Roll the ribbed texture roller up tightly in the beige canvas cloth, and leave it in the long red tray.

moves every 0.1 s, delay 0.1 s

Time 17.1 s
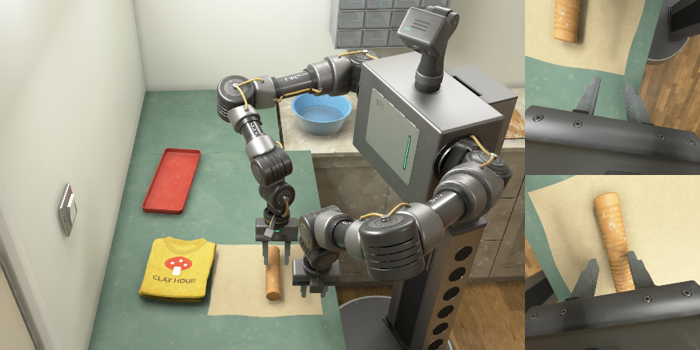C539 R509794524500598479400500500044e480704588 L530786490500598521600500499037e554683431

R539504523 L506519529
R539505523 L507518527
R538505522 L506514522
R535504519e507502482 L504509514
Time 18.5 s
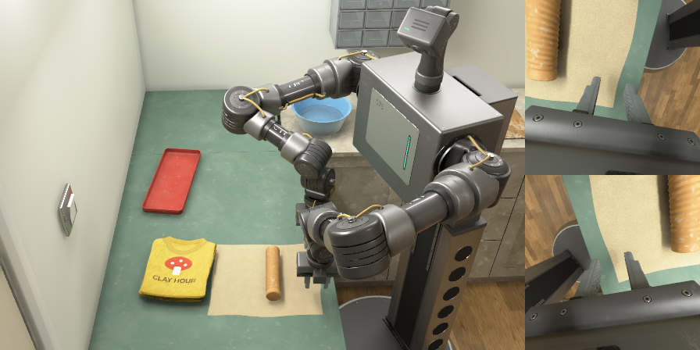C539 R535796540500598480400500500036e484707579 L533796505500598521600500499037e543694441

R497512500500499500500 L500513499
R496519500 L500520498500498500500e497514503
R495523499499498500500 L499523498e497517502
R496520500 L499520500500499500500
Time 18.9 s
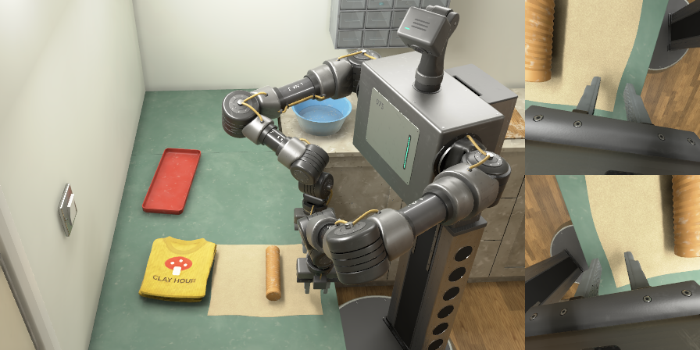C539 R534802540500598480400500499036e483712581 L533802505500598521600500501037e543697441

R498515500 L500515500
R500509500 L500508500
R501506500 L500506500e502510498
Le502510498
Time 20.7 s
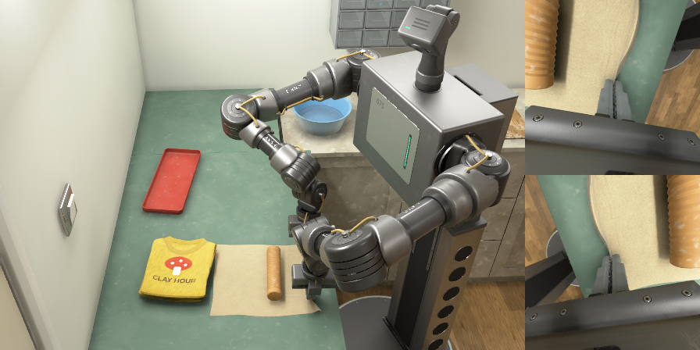C539 R530807540500598479400500498002e482718587 L530807505499598520600500502002e542703442

hold
hold
hold
R496499500 L496500500
R492495500500500499500 L492495500500500499500
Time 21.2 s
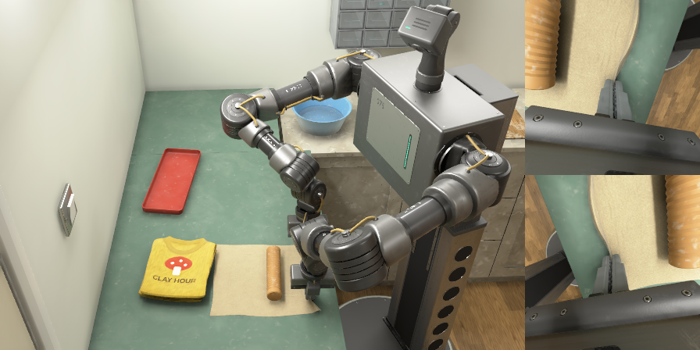C539 R529807540500598479400500498002e482718587 L530807505500598521600500502002e542703442

R487488500500500498500 L487488500500500498500
R483482500500500497500 L484482500500500497500
R481479500500500496500 L481479500500500496500
R479479500500500495500 L479479500500500496500
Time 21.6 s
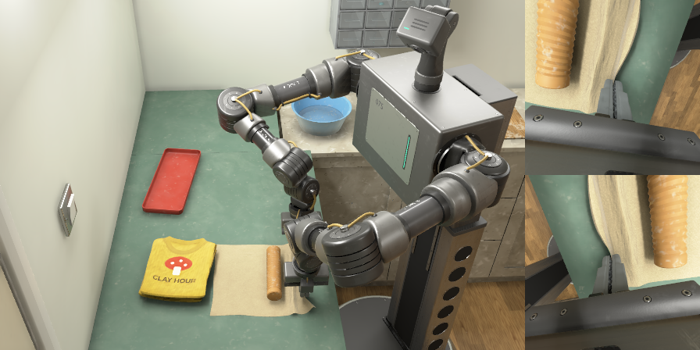C539 R525803540503598479400502498002e480714592 L525803505502598521600497502002e541700443

R477481500500500494500 L477482500500500495500
R475484500500500493500 L476485499500500494500
R474489500500500492500 L474489500500500492500
R473492500500500492500 L474492500500500491500
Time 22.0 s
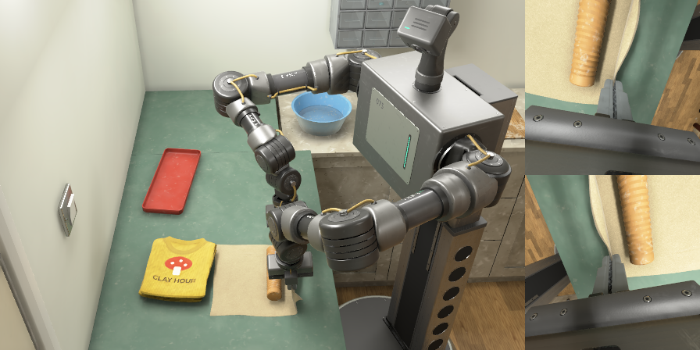C539 R516795539510597479401510498002e477707602 L516796504509597521600490502002e539694447

R474497500500500492500 L474497500500500491500
R473500500500500491500e498498514 L474501499500500491500e484500531
R476505500500500491500 L476505499500500492500e485505533
R479508499500500493500 L479507500500500493500
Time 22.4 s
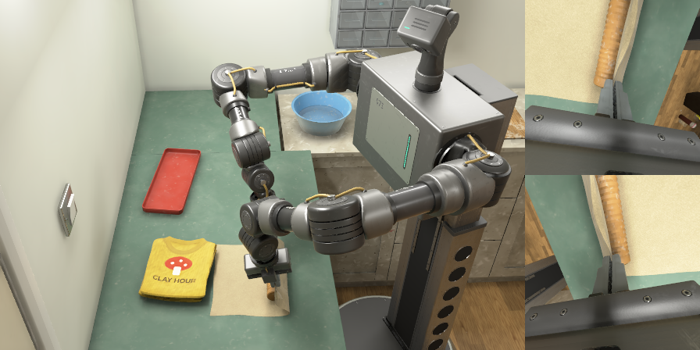C539 R506793539520596479402520498002e475706609 L507794504520596521598479502002e533693457

R486511500500500494500 L486510500500500494500
R491511500500500496500 L491510500500500496500
R496509500500500497500 L496509500499500498500
R498506500501500498512 L498506500500500499512
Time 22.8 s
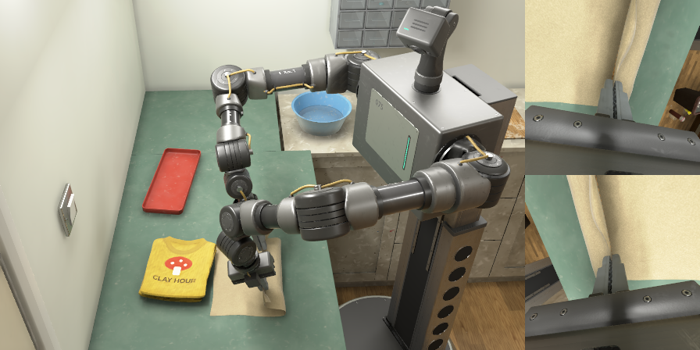C539 R498797539531593479405531498002e475709611 L499797504530593522595469502002e528698467

R496504500 L497504499
R494503500500500501522 L494503500500500500526
R492502499 L491502500
R491502500500500501514 L491502501500500501515
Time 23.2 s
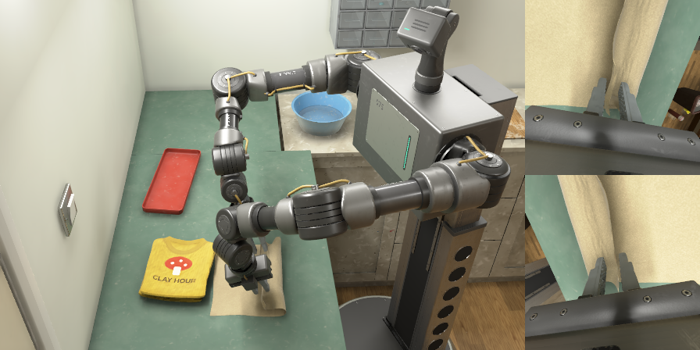C539 R496799539532593480405532498028e476710610 L497799504531593522595468502027e527700470

R491502500500500501500 L492502500
R492501500500500501509 L492502499500500501509
R496499500500500502500 L495500499500500502500
R499497500500500503509 L499497500500500504509
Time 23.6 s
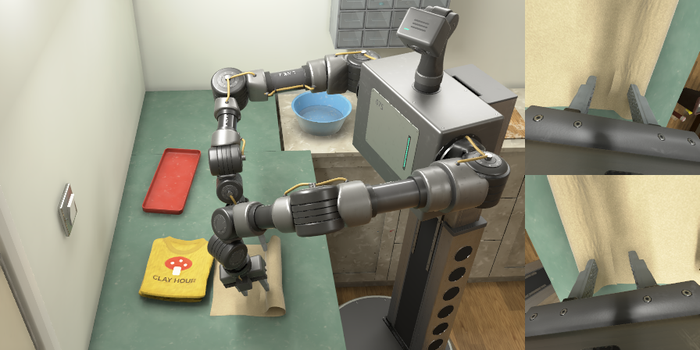C539 R493800539531593480405531498048e476710610 L494800504530593522595469502049e526701473

R501494500500500506500 L502494500500500506500
R502491500500500508507 L502491500499500508507
R504490500500500510500 L504490500500500509500
R507491500500500511507 L506491500500500511507
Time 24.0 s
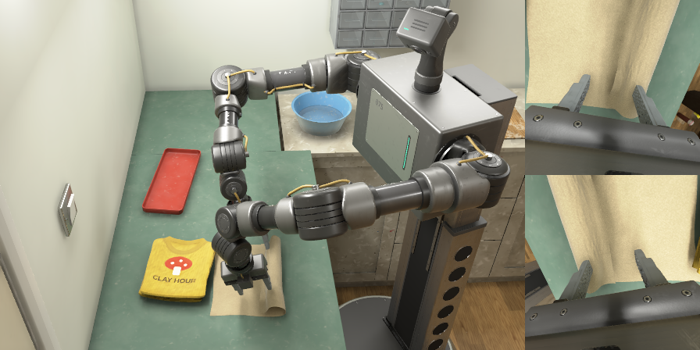C539 R493798539524595480403524498066e475708610 L494798504523595521597476502067e528698468

R510492500500500513500 L510493500500500513500
R514494500500500514507e501490488 L513494500500500514507
R516495500500500515500 L516494500500500515500
R517495500500500516504 L516494500500500515503
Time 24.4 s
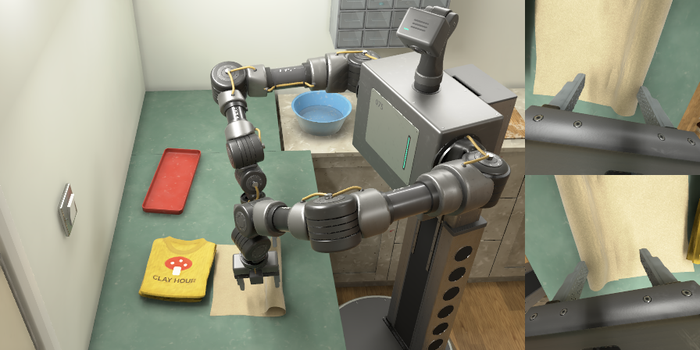C539 R496795539507598479400507498080e475704608 L497795504506598521600493502081e534694455

R516495500500500515500 L516495501500500515500
R515495500500500514500 L514495500500500514500
R511496500500500510500 L511497500500500511500
R507498500500500507500 L508497500500500507500
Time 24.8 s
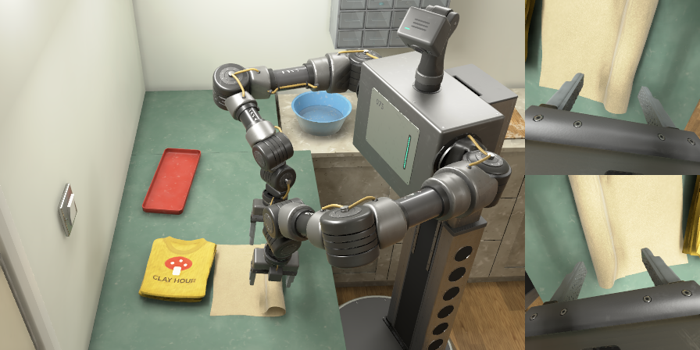C539 R503793539486597479401485498084e477701597 L503793504486597520599514502084e540692445

R503499500
L501500501500500501500
R500500501500500500500
hold
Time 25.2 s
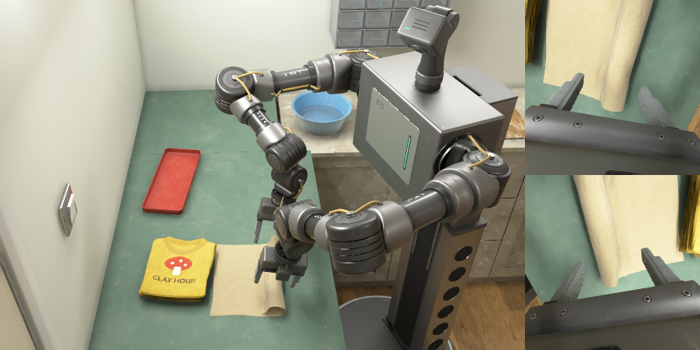C539 R505792539480596479402479498084e479700592 L505792504479596520598521502084e542692443

hold
hold
R500507499500500503492 L500506502500500502493
R500514498500500506485 L500513505500500505486e499510500
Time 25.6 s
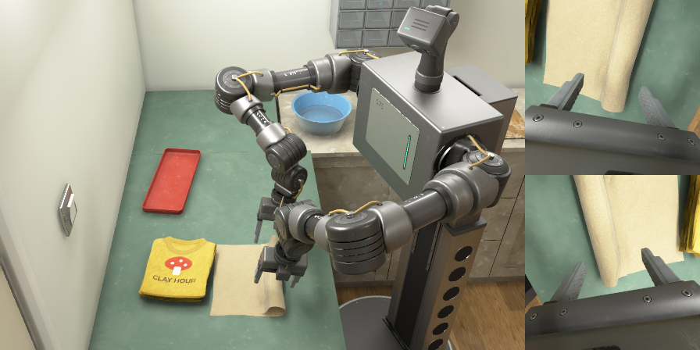C539 R505792539480596479402479498084e479700592 L505792504479596520598521502084e542693443

R501521497500500506500 L501520506500500506500e497518502
R501522497500500505500 L500522505500500506500
R501520499e505513490 L501520503
R500513500500500502500e503507493 L500514501
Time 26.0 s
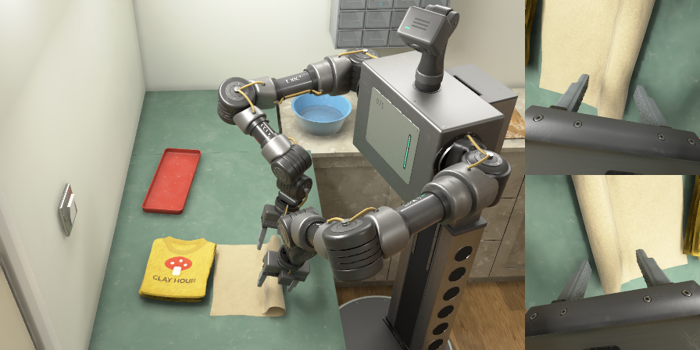C539 R505799538473594479404472498069e481706586 L506799506472594520596528502070e541699443

R499506500e501505498
hold
L500499500
R501500500500500500461 L500500500500500500460
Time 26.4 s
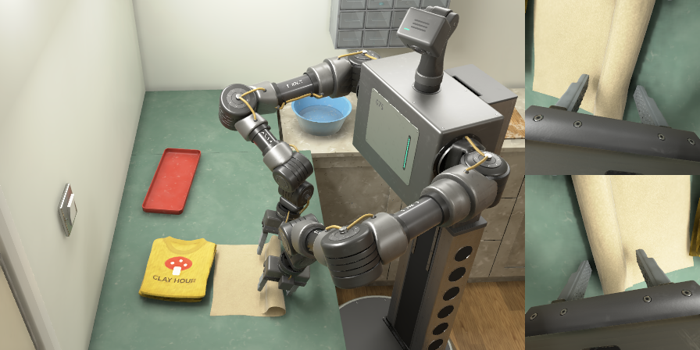C539 R505803538471593479404470498069e482709584 L506803506471594520596529502070e541702443

hold
R500500500
hold
hold
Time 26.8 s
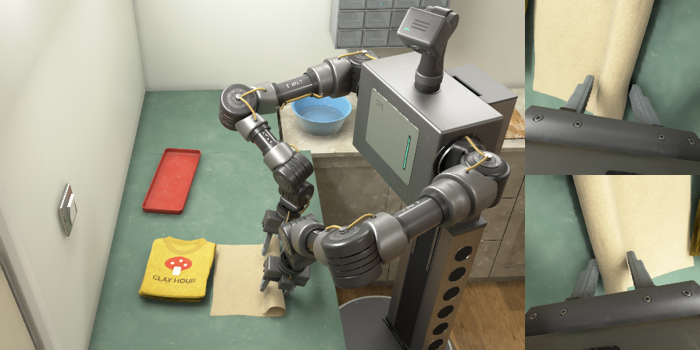C539 R505803538471593479404470498042e482709584 L505803506471594520596529502049e541702443

hold
hold
hold
R504499500 L504499501
R509499500 L509499501
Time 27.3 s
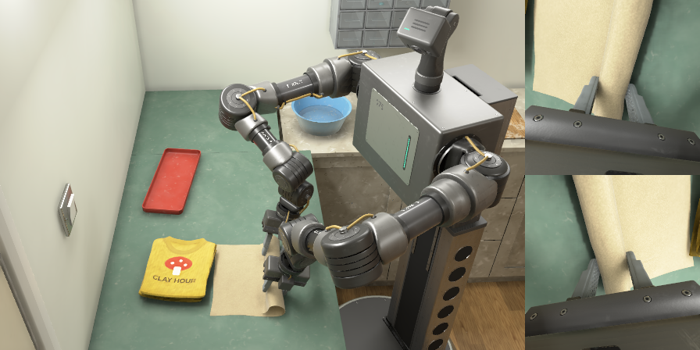C539 R505803538472593479404471498042e482709585 L506803506471594520596529502041e541702443

R517499500e508493480 L517499501
R524499500e513488470 L524499500
R530499500e516491465 L530499500
R532500500e519498465 L532500500
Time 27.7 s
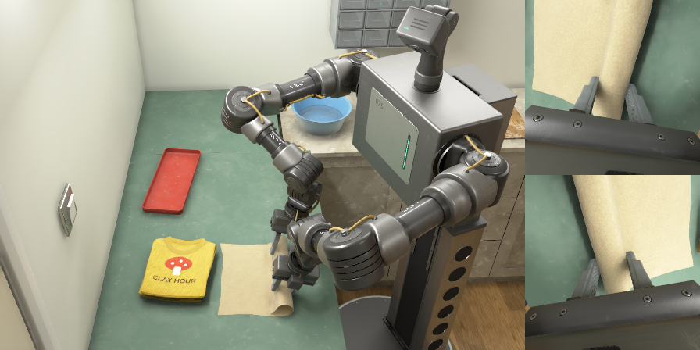C539 R512803538471593479404470498042e485706578 L513803507471594520596529502041e542702442

R531500500e521496463 L531500501
R528500500e525490462 L528500501
R523500500e522492469 L523500501
R517500500e515497479 L516500500
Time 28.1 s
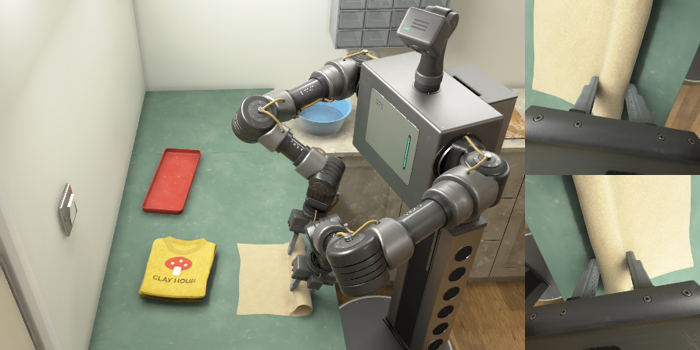C539 R524803539471593479404470498042e493704563 L525803507471594520596529502042e544704440

R508500500e506500491 L508500500
hold
hold
R500500500
